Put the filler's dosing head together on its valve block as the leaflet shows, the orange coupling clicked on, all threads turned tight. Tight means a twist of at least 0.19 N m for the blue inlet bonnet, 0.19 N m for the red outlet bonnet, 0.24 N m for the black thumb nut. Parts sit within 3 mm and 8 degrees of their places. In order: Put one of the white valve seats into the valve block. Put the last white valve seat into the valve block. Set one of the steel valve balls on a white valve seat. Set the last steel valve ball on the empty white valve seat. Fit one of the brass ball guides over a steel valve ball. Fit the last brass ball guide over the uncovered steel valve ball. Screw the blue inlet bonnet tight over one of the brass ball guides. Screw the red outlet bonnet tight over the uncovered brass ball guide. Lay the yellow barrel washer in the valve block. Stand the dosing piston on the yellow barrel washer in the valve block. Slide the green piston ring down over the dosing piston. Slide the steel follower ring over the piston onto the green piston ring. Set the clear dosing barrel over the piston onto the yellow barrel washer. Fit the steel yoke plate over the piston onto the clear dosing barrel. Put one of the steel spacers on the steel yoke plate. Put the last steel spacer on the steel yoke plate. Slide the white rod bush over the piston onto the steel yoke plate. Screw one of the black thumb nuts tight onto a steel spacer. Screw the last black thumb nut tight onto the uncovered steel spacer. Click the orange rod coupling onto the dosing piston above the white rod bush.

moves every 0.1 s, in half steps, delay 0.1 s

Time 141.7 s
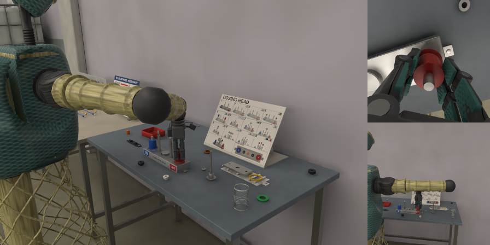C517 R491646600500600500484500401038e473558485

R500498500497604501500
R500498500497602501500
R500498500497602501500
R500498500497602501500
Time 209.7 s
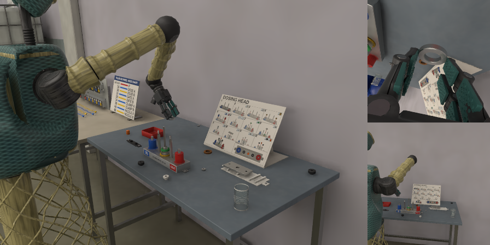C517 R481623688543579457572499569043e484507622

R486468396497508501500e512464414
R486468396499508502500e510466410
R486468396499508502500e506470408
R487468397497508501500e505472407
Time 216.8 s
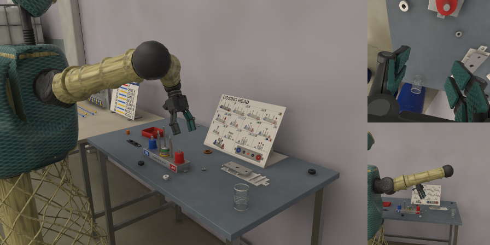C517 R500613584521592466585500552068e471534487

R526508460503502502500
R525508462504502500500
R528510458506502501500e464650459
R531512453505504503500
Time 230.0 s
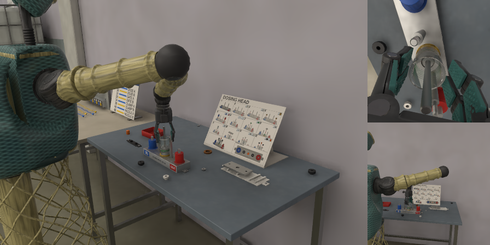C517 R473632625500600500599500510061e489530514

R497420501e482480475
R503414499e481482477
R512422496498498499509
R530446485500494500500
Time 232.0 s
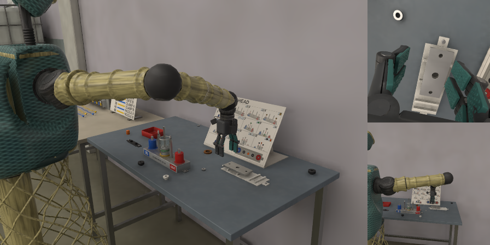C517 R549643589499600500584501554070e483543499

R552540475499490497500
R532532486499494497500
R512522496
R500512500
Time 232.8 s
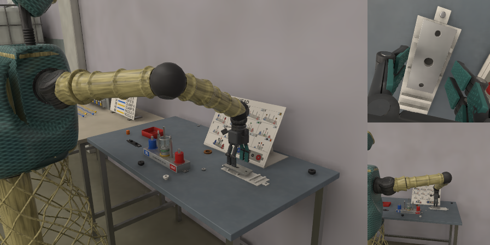C517 R557651586500600500581500558070e485543503

R497504501
R497512501
R499522502
R499528502e504510505
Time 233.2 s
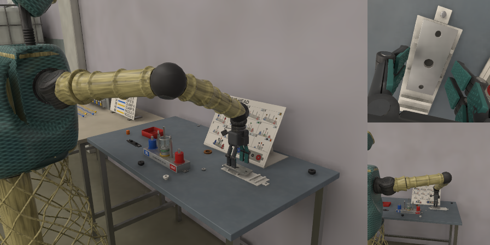C517 R557654586500600500581500558070e486543504

R498524503
R497516501
hold
R497500501
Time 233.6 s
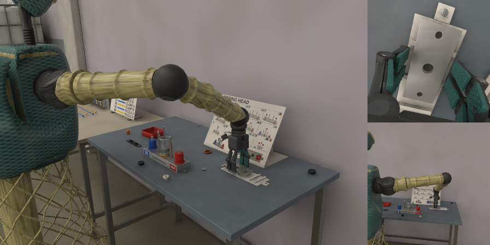C517 R557658586500600500581500558070e487545505

R498498503500500500481
hold
hold
hold
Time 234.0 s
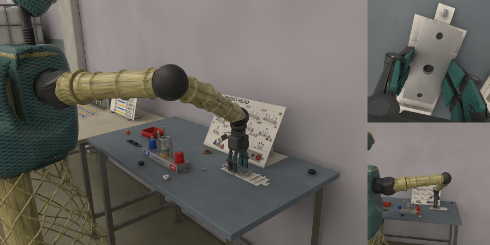C517 R557658586500600500581500558056e487545505

hold
R498498499501500498494
hold
hold
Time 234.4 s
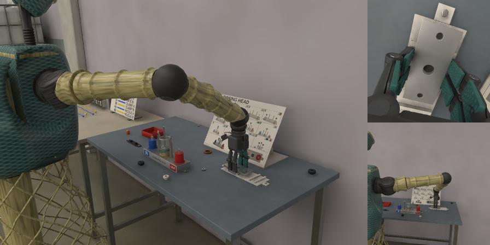C517 R557658586500600500581500558056e487545505

hold
R499486502
R496472502
R489462507
R477454512
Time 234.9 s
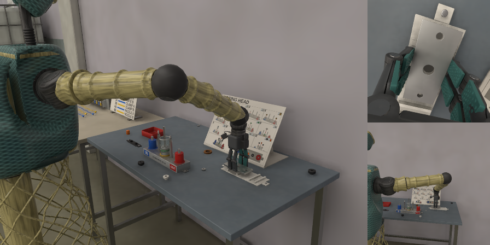C517 R557655586500600500581500558056e485544503

R453450523
R433446534
R419440542e480500471
R412436545499500502500e482504475
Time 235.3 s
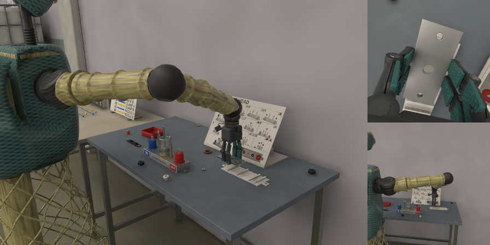C517 R546645591501600501581499558056e482543497

R408438548e485502479
R407438549e487500483
R408440548
R407444546
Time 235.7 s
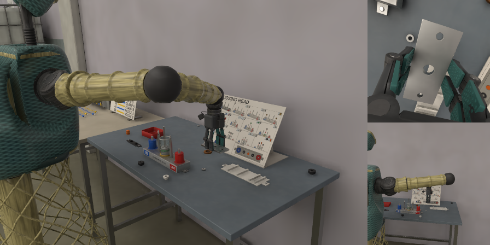C517 R527632599501600500581499558056e479542494

R408446545
R410444544
R413444543
R412446541
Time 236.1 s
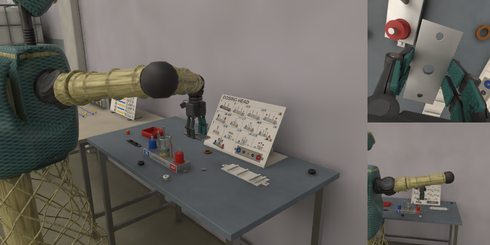C517 R507620609501600500581499558056e479538495

R412454538e508478519
R410462541
R409472546
R412480545
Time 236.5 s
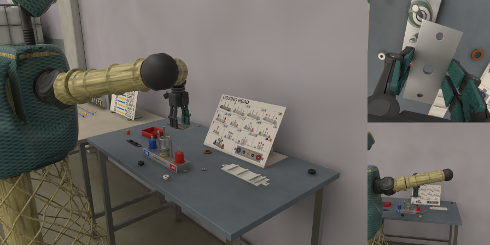C517 R488611617501600500581499558056e481531500

R426488537
R444494527
R470506515e510492522
R487512506e507504511
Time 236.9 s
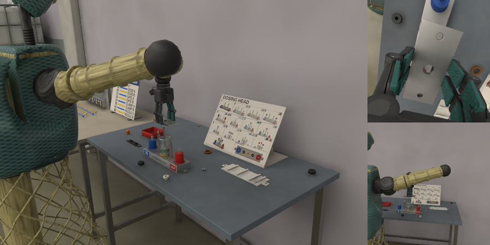C517 R474610624501600500581499558056e484526507

R496510502
hold
hold
hold
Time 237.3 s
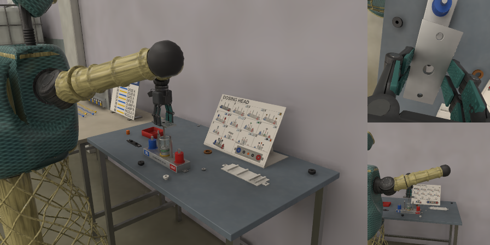C517 R473612624500600500581500558056e484526507

R499504502
R498512503
R498522503
R499528502
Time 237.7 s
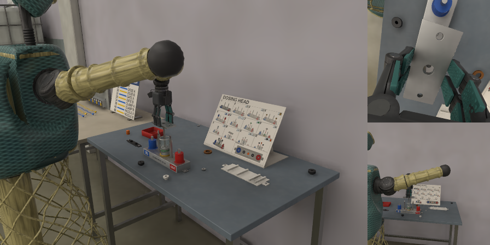C517 R473614624500600500581500558056e485527509

R500524500
R500514500
R497506501
R497500501
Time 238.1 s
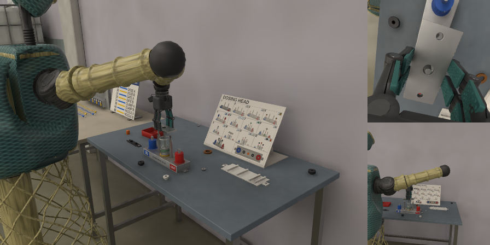C517 R473619624500600501581500558056e486527509

hold
hold
R498502499
R499510497
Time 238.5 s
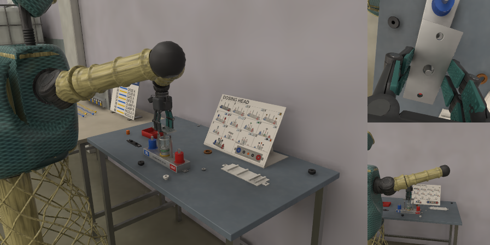C517 R473620624500600501581500558056e486527509

R499518497
R500524500
R499526502
R499526502e507512511
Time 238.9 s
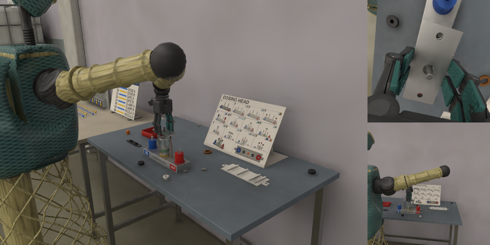C517 R473624624500600501581500558056e486528510

R499520502
R500514500
hold
R497500501
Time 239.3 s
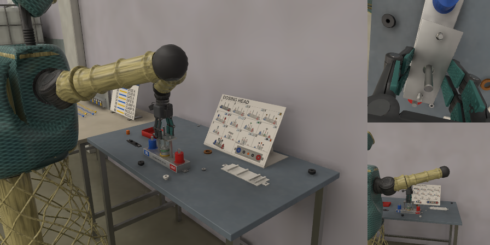C517 R473629624500600501581500558056e488530512

hold
hold
R499500502498500499510
R499500502498500499508
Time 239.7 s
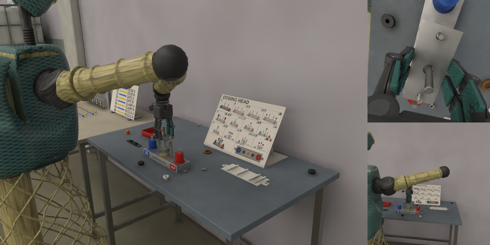C517 R473629624500600500581500558059e488530512

hold
hold
hold
hold
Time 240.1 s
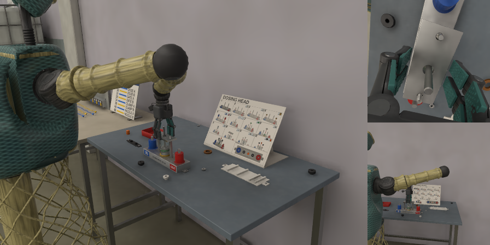C517 R473629624500600500581500558064e488530512

hold
R500488500
R500472500
R497450501
R500434500500502500500
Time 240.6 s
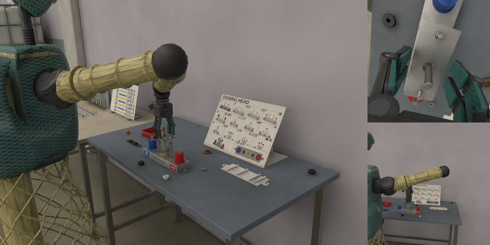C517 R473626624500600500581500558064e487528511

R508432495500504500500e483494471
R516444489500508500467e483508466
R536464475500514500500e480518460
R553486462499522502500
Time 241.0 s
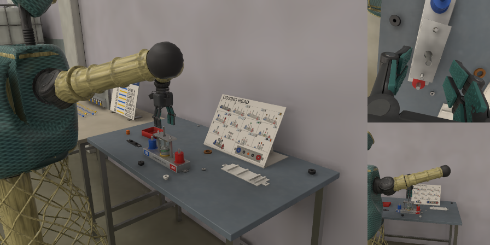C517 R476612622501600501584499554048e483529503

R567508454499528502500
R573526448500530500500
R573544448498530499500
R569558451498530499500
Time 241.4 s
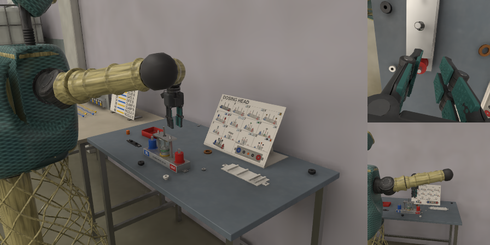C517 R491615612500600501593500536031e478538493

R566566456498528499500
R562570458499526497500
R558574458499524497500e491538483
R554578460499524497500e494530487
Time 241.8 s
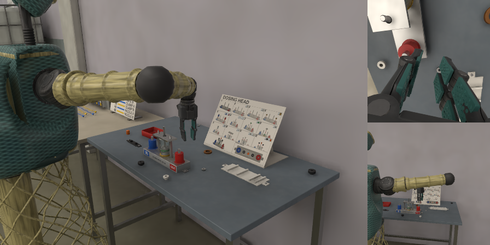C517 R505629603499600500599501516031e475546489

R550578463499522497500
R545576469499518497500
R532566477498514499500
R521554485500508500500
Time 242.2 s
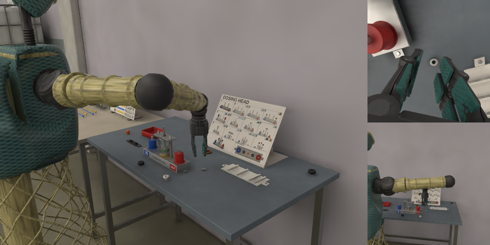C517 R515644596500600500600500503031e476549489

R510536495501504498500
R502524497
R500510500
hold
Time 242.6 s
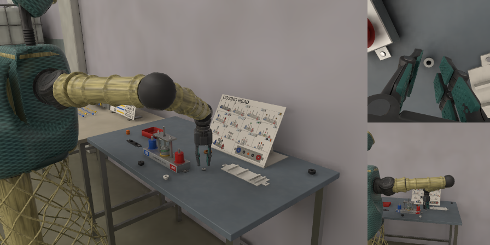C517 R518654593500600500600500498031e477549491

hold
hold
R497504501
R497510501
R500520500
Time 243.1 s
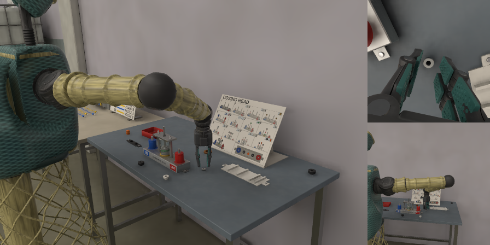C517 R518654594500600500600500498031e478548491

R500528500
R500524500
R500514500
R498506499
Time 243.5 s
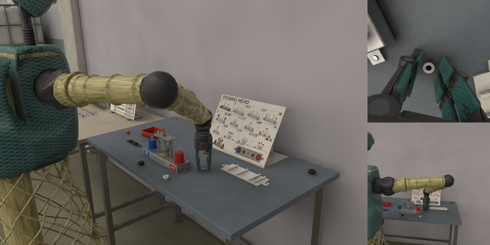C517 R519659594500600500600500498031e479548493

hold
hold
R500500500500500500482
hold
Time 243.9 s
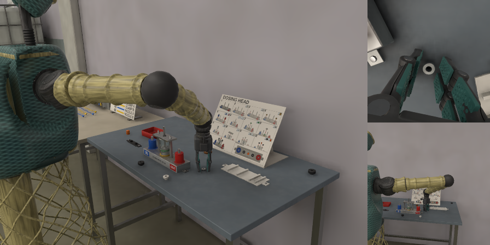C517 R518660593500600500600500498031e479548493

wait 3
R499498502
hold
hold
R497488501
